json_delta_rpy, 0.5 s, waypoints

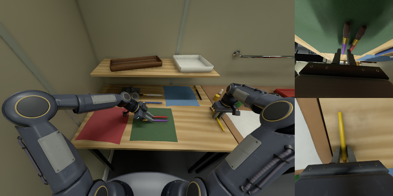R 458 -464 13, 0 0 -100, 5 100 0, 22. L 435 -26 34, -2 -70 -71, 100 -3 0, 19. Base. Head 0 42. Camera 56 -1 550, 74 0 -67, 0 -100 0

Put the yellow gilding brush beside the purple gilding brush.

{"right": {"position": {"x": 0.6, "y": -0.1, "z": 0.1}, "rotation": {"roll": 0.0, "pitch": 0.1, "yaw": 0.0}, "grip": 0.15}, "left": {"position": {"x": 18.1, "y": 7.2, "z": 9.1}, "rotation": {"roll": -0.9, "pitch": -2.0, "yaw": 0.0}}, "head": {"pan": 0.0, "tilt": 0.1}}
